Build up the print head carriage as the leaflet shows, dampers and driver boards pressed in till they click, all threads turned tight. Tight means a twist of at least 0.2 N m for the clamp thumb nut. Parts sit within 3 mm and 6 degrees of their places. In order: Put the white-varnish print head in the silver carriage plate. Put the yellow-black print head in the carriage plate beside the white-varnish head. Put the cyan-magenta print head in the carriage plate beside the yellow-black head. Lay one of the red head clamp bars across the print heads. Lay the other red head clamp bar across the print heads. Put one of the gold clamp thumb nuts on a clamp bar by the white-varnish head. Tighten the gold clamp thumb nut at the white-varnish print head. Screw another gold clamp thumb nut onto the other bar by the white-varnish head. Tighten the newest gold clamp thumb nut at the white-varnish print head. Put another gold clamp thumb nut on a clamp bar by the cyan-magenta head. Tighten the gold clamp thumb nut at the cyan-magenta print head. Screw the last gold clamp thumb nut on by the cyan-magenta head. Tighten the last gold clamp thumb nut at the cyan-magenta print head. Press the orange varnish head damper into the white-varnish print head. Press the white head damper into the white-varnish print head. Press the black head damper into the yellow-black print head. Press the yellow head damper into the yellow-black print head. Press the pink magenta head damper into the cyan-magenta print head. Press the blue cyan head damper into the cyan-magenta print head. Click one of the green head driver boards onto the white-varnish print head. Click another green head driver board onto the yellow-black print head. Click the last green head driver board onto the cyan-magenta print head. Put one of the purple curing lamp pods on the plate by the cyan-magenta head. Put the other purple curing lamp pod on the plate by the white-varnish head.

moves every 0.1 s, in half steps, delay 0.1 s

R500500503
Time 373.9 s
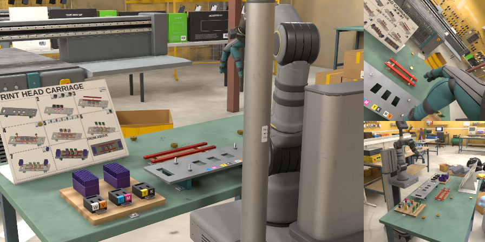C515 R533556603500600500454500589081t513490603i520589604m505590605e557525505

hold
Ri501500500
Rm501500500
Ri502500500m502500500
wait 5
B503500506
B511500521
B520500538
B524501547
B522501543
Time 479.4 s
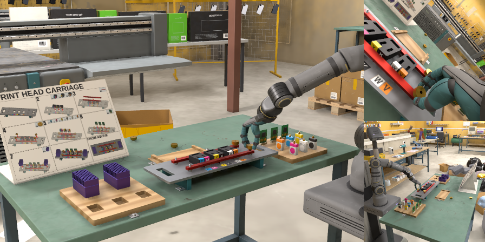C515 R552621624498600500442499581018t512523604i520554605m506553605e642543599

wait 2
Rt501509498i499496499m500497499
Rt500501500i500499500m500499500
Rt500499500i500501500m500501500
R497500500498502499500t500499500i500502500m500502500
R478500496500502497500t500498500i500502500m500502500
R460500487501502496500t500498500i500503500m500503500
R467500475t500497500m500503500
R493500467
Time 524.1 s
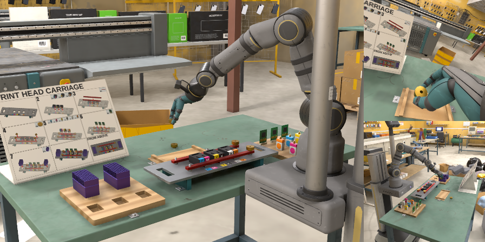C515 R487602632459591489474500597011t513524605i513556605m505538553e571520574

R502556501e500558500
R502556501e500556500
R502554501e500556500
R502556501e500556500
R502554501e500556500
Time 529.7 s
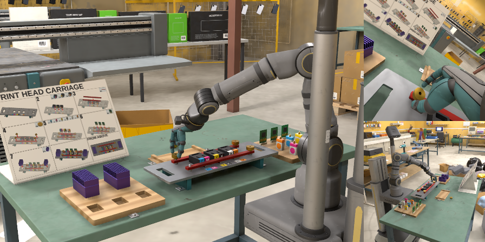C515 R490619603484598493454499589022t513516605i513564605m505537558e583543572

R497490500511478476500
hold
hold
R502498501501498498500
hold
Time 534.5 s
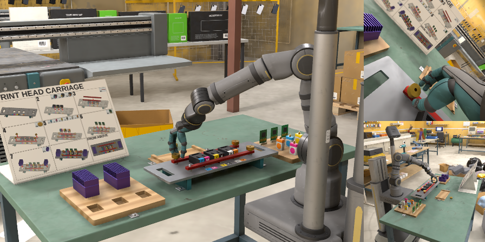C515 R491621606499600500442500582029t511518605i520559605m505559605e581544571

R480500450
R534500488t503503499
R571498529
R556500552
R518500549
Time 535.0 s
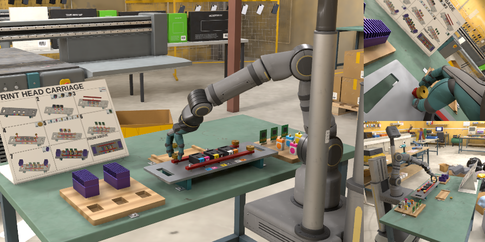C515 R491621602499600500442499581031t513519604i521562606m506563606e580544570

R468502513
R437500477e439518459
R448500453
R479498452t502503500
R534498488500500500500
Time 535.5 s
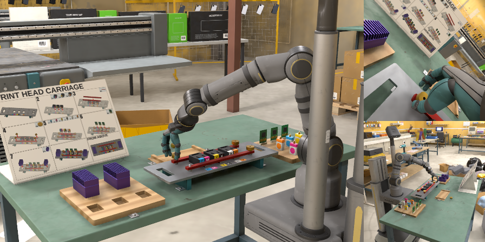C515 R486621601500600500442500582030t512517604i520559605m506560606e576545568

R571498529
R556500552
R520502550
R469502514
R437500477
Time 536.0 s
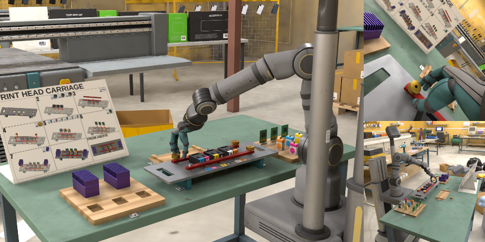C515 R493621606500600500442500582028t513519604i520560605m506560606e582543571

R448500453
R479500449
R532500487
R571498529
R556500552
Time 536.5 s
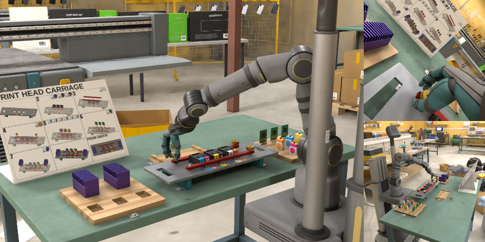C515 R487621599500600501442500582028t513519604i520559605m506560606e577545567

R520502550
R468502513
R435500476
R448500453
R481500453
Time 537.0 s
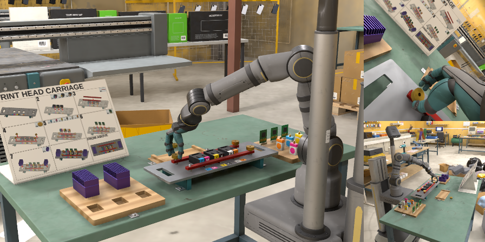C515 R488621604500600500442500582031t511516605i520559605m506560606e578545569

R534500488
R570498530
R556498552
R520500550
R469502514e461512473
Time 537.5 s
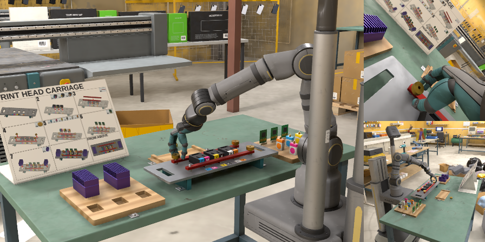C515 R493621604499600500442499581029t513519604i521561606m506560606e582543571

R435502476
R446500452
R479498452
R534498488
R574498528
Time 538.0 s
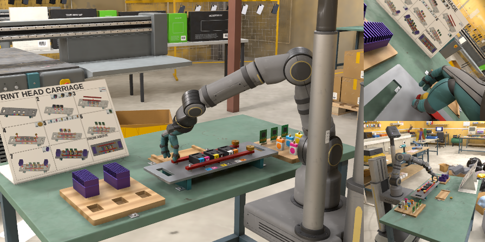C515 R486621600500600500442500582029t512518604i520559605m506560606e575546566

R571500539
R550502530
hold
Ri499495499
R503500502i500499500
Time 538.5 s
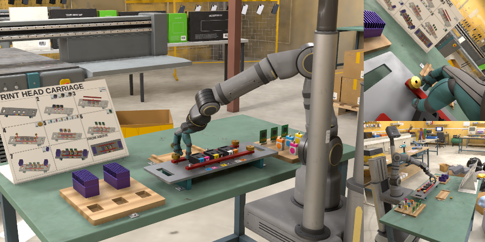C515 R496621604499600500442499581029t513519604i520560605m506560606e584543573

hold
R499500504
R486500515
R470500523
R444498501
R428500473
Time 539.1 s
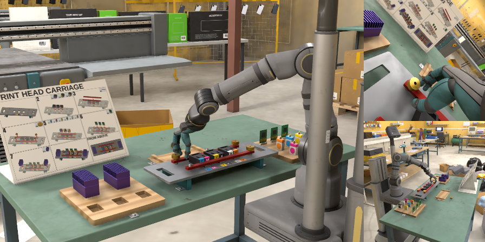C515 R494621606500600500442500582028t513519604i520560605m506560606e582543571

R445500451
R480500450
R534500488
R571498529
R556500552
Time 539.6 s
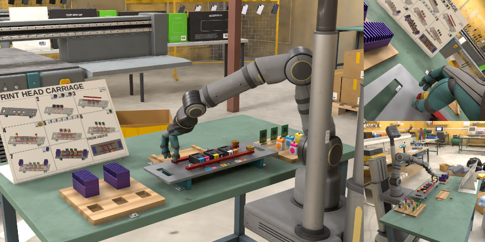C515 R487621600500600500442500582028t513519604i520560605m506560606e576545566

R518502549
R469502514
R435500476e437520450
R448500453e455516456
R480498450e489504474
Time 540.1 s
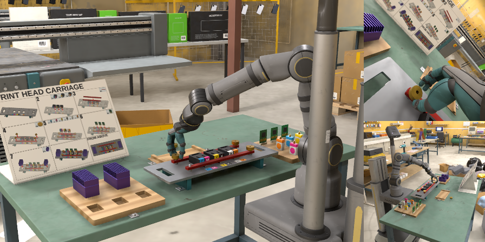C515 R491621606500600500442500582029t512518604i520560605m506560606e577545568

R534498488
R571498529
R557500553
R518502549
R468502513
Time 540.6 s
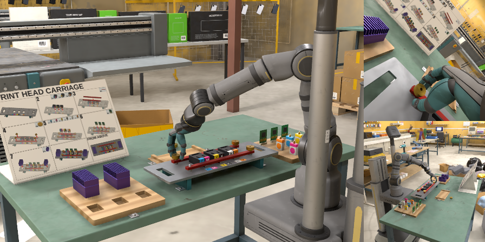C515 R493621603499600500442499582030t513519604i521563606m506561606e581543570

R435500476
R448502453
R479500452
R534500488
R571498529
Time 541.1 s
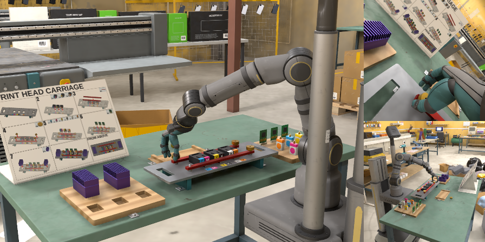C515 R486622600500600500442500582029t512518604i520560605m506560606e575546564

R557500553
R520502550
R468502513
R435500476
R446502452e455520453
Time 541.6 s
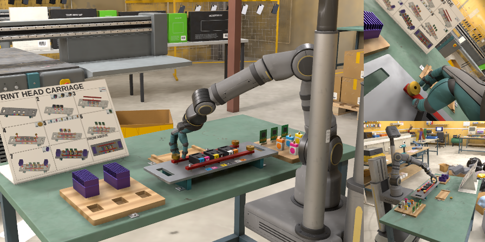C515 R493621606499600500442500582028t513519604i520560606m506560606e580544568

R479500452e489508474
R534500488e536488515
R571498529
R559500552
R520502550
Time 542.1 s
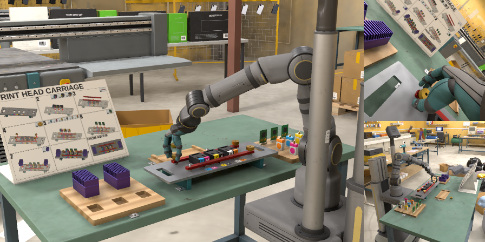C515 R490621601499600501442499582030t513519604i520560605m506564606e579544566

R468502513
R434500478
R446502452
R479502452
R536500489
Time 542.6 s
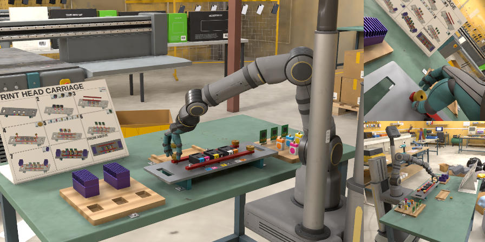C515 R487621603500600500442500582031t512516604i520560605m506560606e575546563

R573498530
R559500552
R518502549
R466502515e456516459
R433500479
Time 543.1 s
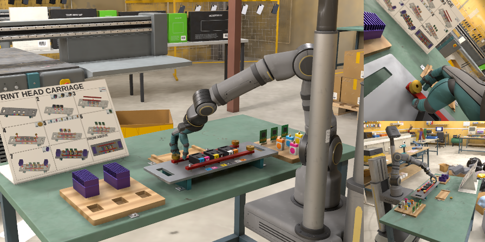C515 R493622604499600500442499581029t513519604i521562606m506560606e581544569

R440500470
R458500476
R482502491t503505500
Rt501502500
hold
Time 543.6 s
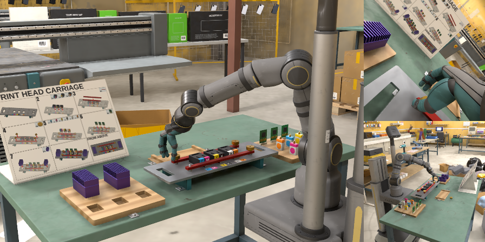C515 R484622602500600500442500582029t512518604i520560605m506560606e572547561

hold
R509500484
R521498476
R552496497
R577498534
R557502553
